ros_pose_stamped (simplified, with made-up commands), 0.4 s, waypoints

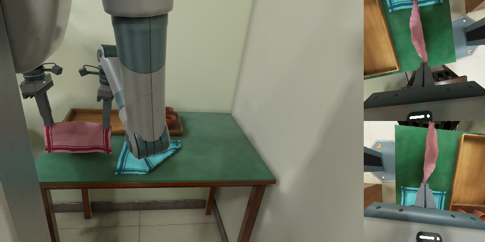R 471 -161 139, 2 10 -99, 99 -16 1, 2. L 502 41 137, -2 -11 -99, -99 16 0, 2. Base. Camera -385 -221 591, 86 -23 -45, -21 -97 9
right_pose: {position: {x: 0.4709, y: -0.1606, z: 0.1386}, orientation: {x: -0.761, y: -0.646, z: -0.042, w: 0.032}}
right_gripper: {position: 0.0019}
left_pose: {position: {x: 0.5020, y: 0.0407, z: 0.1372}, orientation: {x: 0.649, y: -0.759, z: 0.038, w: 0.043}}
left_gripper: {position: 0.0019}
base: {forward: 0.0000, left: 0.0000, turn_left: 0.000}

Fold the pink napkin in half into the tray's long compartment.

right_pose: {position: {x: 0.5296, y: -0.1764, z: 0.1884}, orientation: {x: -0.756, y: -0.650, z: -0.070, w: 0.011}}
right_gripper: {position: 0.0016}
left_pose: {position: {x: 0.5595, y: 0.0258, z: 0.1883}, orientation: {x: 0.651, y: -0.757, z: 0.063, w: 0.018}}
base: {forward: 0.0000, left: 0.0001, turn_left: 0.000}
